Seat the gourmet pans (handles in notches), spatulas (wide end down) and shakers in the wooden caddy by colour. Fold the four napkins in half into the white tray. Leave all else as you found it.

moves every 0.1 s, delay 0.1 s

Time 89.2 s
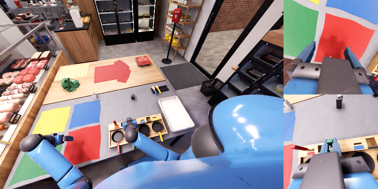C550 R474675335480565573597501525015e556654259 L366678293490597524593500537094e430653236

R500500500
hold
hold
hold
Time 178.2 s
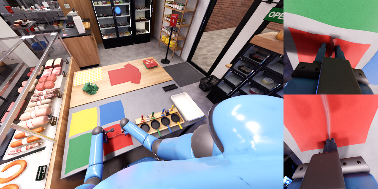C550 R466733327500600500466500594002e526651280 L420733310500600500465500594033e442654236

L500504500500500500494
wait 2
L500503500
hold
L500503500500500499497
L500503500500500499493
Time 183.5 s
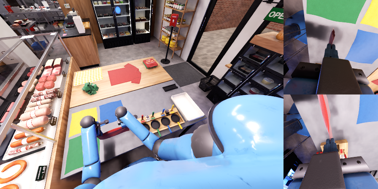C550 R466692327500600499467500594002e528652279 L420692310501600499467501594002e442654236

hold
hold
R501499507 L501498507
R502497515500501500500 L502497516
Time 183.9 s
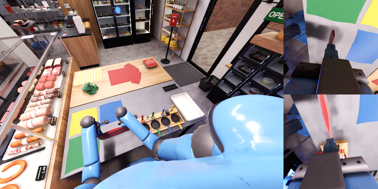C550 R467692327500600499467501594002e528652279 L420692310501600499467501594002e442654236

R504495525 L503496527500501500500
R505495533500501499500 L504494535
R505494536 L505493538501501500500
R505494536501501500500 L505494538
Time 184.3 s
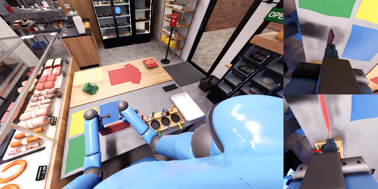C550 R468690339501600499468501595002e525650284 L421690323500600499468501595002e440652246

R505494536501502500500 L504493538501501500500
R506493535 L505493537501502500500
R506493535501501500500 L505493537
R505494535501501500500 L504493537501501501500
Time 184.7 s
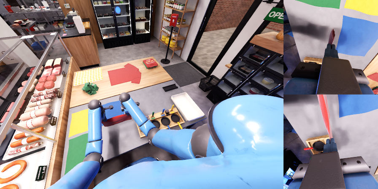C550 R470687354501600500470500595002e521646294 L423688339500600500470500595002e438647261

R504494532500501500500 L504494534
R504495528500501500500 L503495530501501500500
R503496520501501500500 L503496521
R502497511 L502497512
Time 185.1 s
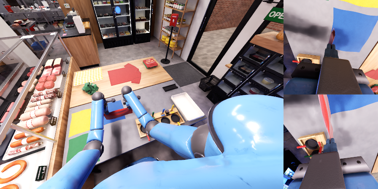C550 R472685368500600500471500596002e517640304 L425685354500600500471500596002e437638275

R501498504 L501498505
hold
hold
hold
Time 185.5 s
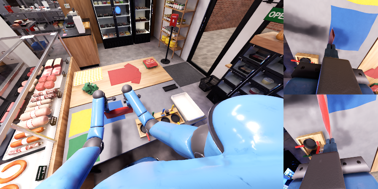C550 R472685370501600501472500596002e517640305 L425685356500600501471499596002e437637277

hold
hold
hold
hold
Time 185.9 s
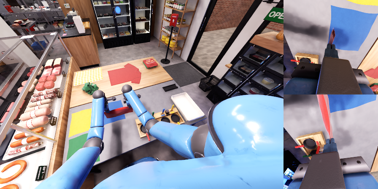C550 R472685370501600500472500596002e517640305 L425685356500600501471499596002e437637277

B501498499
B502494497
B504487494
B506479490
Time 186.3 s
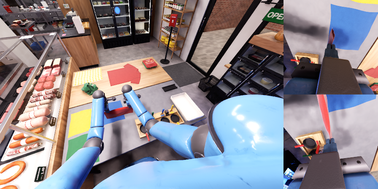C550 R473685370501600501472500596002e518640305 L425685356500600501471499596002e438637277

B509471486
R504501502499500501500 B511464482
B513457479
B514452476
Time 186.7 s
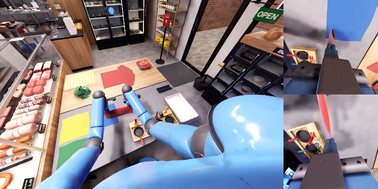C550 R473685370501600500472500596002e515640304 L425685356500600501471499596002e436637275

B515447474
R501499500 B516443471
B518439470
B518436468
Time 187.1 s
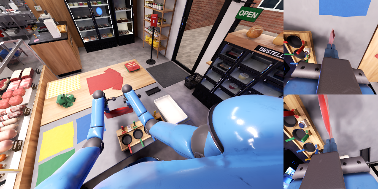C550 R473685370500600500472500596002e514640303 L425685356500600501471499596002e435637274

B519434467
B519433466
B519433467
B519434467
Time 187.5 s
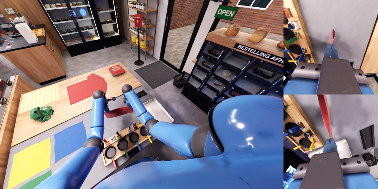C550 R472685370500600500472500596002e513640302 L425685356500600501471499596002e434637273

B518436468
B518439469
B517442471
B516446473
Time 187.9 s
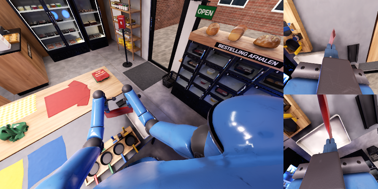C550 R472685370500600500472500596002e517640305 L425685356500600501471499596002e437637277

B514451476
B513457478
B511463481
B509470485
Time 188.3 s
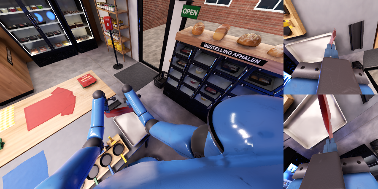C550 R472685369500600500472500596002e514640303 L425685355500600500471499596002e434637274

B507477489
B505485493
B502493496
hold
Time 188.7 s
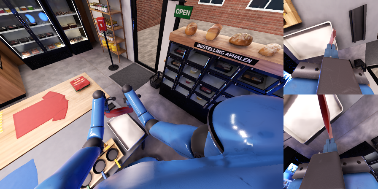C550 R472685369500600500472500596002e516640304 L425685355500600501471499596002e436637276

hold
hold
hold
hold
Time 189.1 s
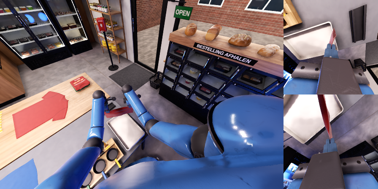C550 R473685370500600500471500596002e518640306 L425685356500600501471499596002e438637278

B500500500
hold
hold
hold
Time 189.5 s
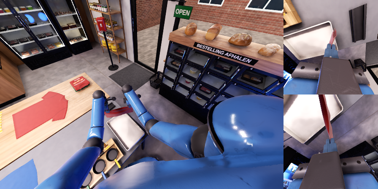C550 R472685370500600500472500596002e517640305 L425685356500600501471499596002e437637277

hold
hold
hold
hold
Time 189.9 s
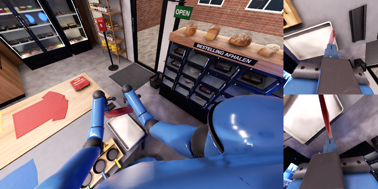C550 R472685370500600500472500596002e517640305 L425685356500600501471499596002e437637277

hold
hold
hold
R502500496500503500500 L501500500500503500500
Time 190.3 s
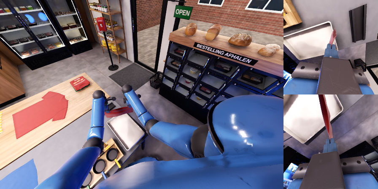C550 R472685370500600500472500596002e517640305 L425685356500600501471499596002e437637277

R505501492500506500500 L503501502500506500500
R509503487500509500500 L506502504500509500500
R512503483500512500500 L508503504499512500500
R512504481500514500500 L509503504499514500500
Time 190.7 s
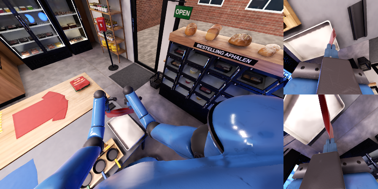C550 R475686366500600500482500598002e519642302 L427686357500600500481500598002e438637278

R511504482500514500500 L509503505500514500500
R510504482499514500500 L509503505500514500500
R510503481499514500500 L510503505500514500500
R509503481500514500500 L511503505500514500500
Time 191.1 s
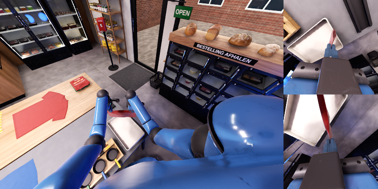C550 R480687358500600500503500600002e524647295 L431687359500600500503500600002e439635280

R509504482500514500500 L512504505500514500500
R509504482500514500500 L512504505500514500500
R508504481500514500500 L512503505501514500500
R506503481500513500500 L513503505501514500500
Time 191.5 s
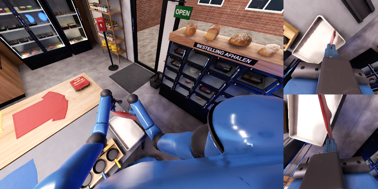C550 R484689350500600500525500597002e529650288 L436689362500600500524500597002e441634282

R506503482499513500500 L514503505500514500500
R506504483499514500500 L514503505500514500500
R505504483500514500500 L515504504500513500500
R504504483500514500500 L516503504500513500500
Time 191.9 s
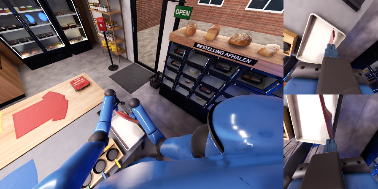C550 R487691342500600500544500590002e533652281 L442691364500600500544500590002e444633284

R504504483500514500500 L516503504500514500500
R504504483500513500500 L517503503500514500500
R504504485500513500500 L516504503500513500500
R504508488499512500500 L515508503500512500500
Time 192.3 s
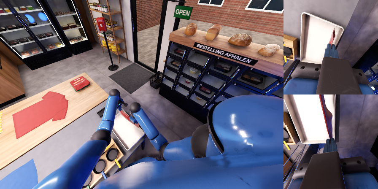C550 R488692335500600500562500579002e537654275 L449692365500600500562500579002e447631286

R504512492499509500500 L514512504501509500500
R504517497500505500500 L511516505501506500500
R504518501500502500500 L507518505
R504515502500501500500 L504515504
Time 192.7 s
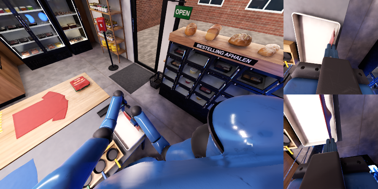C550 R490698332500600500571500571002e540654272 L455698367500600500571500571002e450629288

R503510502 L502510503
R502505501
L500500500
L500499500
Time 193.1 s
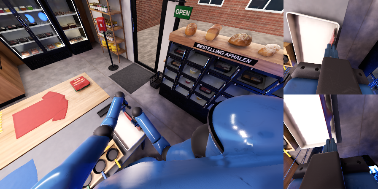C550 R491702333500600500571500570002e540654271 L456702368500600500571500571002e450627290

R500499499
hold
hold
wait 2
R499502499500500499500 L499502499500500499500
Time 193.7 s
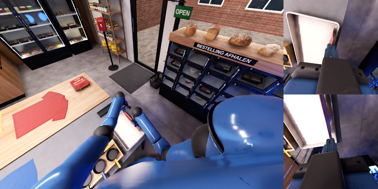C550 R491702333500600500571500571002e540654271 L456702368500600500571500571002e450627290

R498505497501500498500 L497505498501500499500
R496508496502500498500 L495508496502501498500
R495510494503500497500 L495511495503501497500
R494511493503500496500 L494512494503500497500
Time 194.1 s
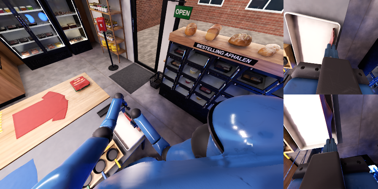C550 R490705332502600502571497571002e540654270 L454705367502600502571497570002e449628288

R493510492504500496500 L493510493504500496500
R493509493504500497500 L492509493504500496500
R493509493504500496500 L492510493504500496500
R493509492504500496500 L493509494504500496500
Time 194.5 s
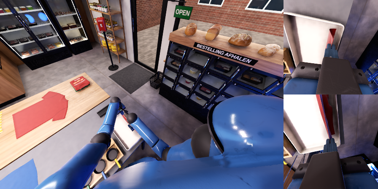C550 R487709329508599508570489570002e540654269 L452710364508599507571489570002e446634282

R492509492504500496500 L492509493504500496500
R493509492503500496500 L493509493504500496500
R493509492503500496500 L492509492504500496500
R493509492504500496500 L492509493504500496500
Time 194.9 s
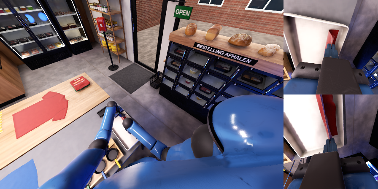C550 R483714325515598514569479569002e539654269 L448714360515598514570480569002e443640274

R493509493504500496500 L493509493504500496500
R493509492504500496500 L492509493504500497500
R493509492504500496500 L492509493504500497500
R492508492503500497500 L492508492504500496500
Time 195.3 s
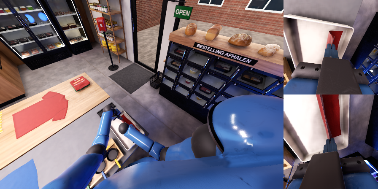C550 R480718322520596520568472568002e537654269 L445718358520596519569473568002e441642270

R492508492503500497500 L492508492504500496500
R493509492504500496500 L492509493504500496500
R493509492503500496500 L493509493504500496500
R492508492503501496500 L492508493504500497500
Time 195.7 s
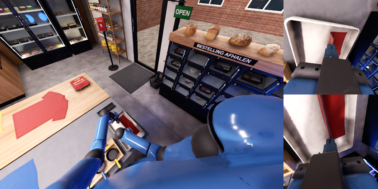C550 R476722318526593526566464566002e533654270 L441722354526593525566464565002e439646263

R492508492503501497500 L492509492503500497500
R493508492503500497500 L492509492503500497500
R493508492503500497500 L492508492503500497500
R492509492503500497500 L492508492503500497500
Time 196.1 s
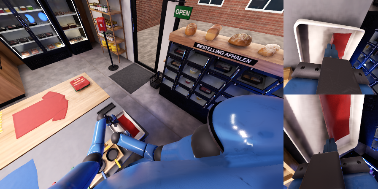C550 R473725315530591530565458564002e529653271 L438726351530591529565458564002e438647260

R492508492502500497500 L492508493503500497500
R493506492501500498500 L492507493502499498500
R493505493501500499500 L493505493502499499500
R495504494 L494503495501500500500
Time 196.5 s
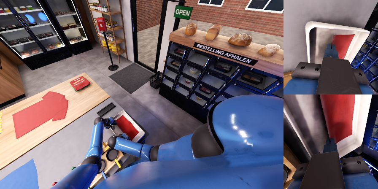C550 R470729312533589532563454562002e524652271 L435729347533589532563454563002e436648257

R497502496 L496502497
hold
hold
R500500500 L500499500
hold
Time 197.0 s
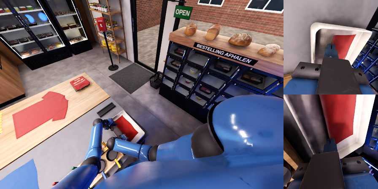C550 R469730311533588533563453562002e522651271 L433730346533588532563453562002e436648256

hold
R500499499500500500518 L500500500500500500518
hold
hold
hold
